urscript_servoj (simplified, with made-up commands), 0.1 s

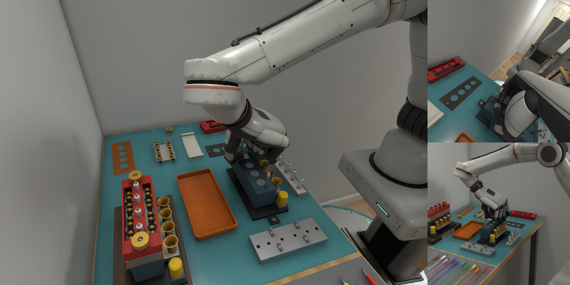R joints -10 30 81 -61 130 128, 556 1 68, 6 -17 -98, -95 -33 0, 4, tips 25 49 155, 26 83 157, 9 64 90, -14 61 80, -31 59 73. Torso joints 415. Base. Camera 713 451 462, -13 -80 -59, -99 15 1
servoj([-0.1771, 0.5302, 1.4222, -1.0695, 2.2765, 2.2419])
rq_move(248)
set_thumb([0.025, 0.049, 0.155])
set_index([0.026, 0.083, 0.157])
set_middle([0.009, 0.064, 0.090])
set_ring([-0.014, 0.061, 0.080])
set_little([-0.031, 0.059, 0.073])
set_torso([0.415])
set_base([0.000, 0.000, 0.0000])

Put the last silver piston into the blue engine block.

servoj([-0.1767, 0.5310, 1.4209, -1.0688, 2.2761, 2.2413])
rq_move(255)
set_thumb([0.025, 0.053, 0.153])
set_index([0.026, 0.080, 0.155])
set_middle([0.009, 0.063, 0.090])
set_ring([-0.015, 0.061, 0.079])
set_base([0.000, 0.000, -0.0001])
